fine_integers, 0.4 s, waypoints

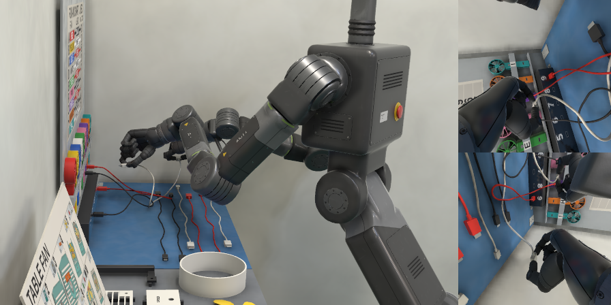R 568 -51 98, 61 -46 -64, 61 80 0, 5, tips 18 33 106, 19 61 108, 6 46 62, -11 43 55, -22 42 50. L 582 183 115, 26 72 -64, -94 35 1, 1, tips 18 -36 105, 19 -60 108, 6 -45 62, -10 -43 55, -22 -42 50. Base. Camera -601 1577 601, 50 -83 -23, -85 -53 6
56750,-5128,9788,7332,21741,-3411,493,1806,3340,10593,1884,6099,10817,620,4565,6235,-1054,4338,5498,-2202,4225,4993,58232,18330,11517,-13429,19316,6347,137,1757,-3631,10539,1855,-6000,10780,648,-4537,6208,-988,-4309,5524,-2222,-4246,5028,0,0,0

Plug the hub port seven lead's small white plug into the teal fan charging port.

54524,-7323,9617,7196,21784,-3362,0,1913,4256,10118,2014,5114,10312,622,4563,6243,-1078,4344,5482,-2146,4229,4982,64918,11980,12172,-10008,20804,4638,0,2039,-5828,9118,2264,-3902,9279,650,-4535,6216,-1005,-4258,5565,-2189,-4247,5021,4,-2,-4
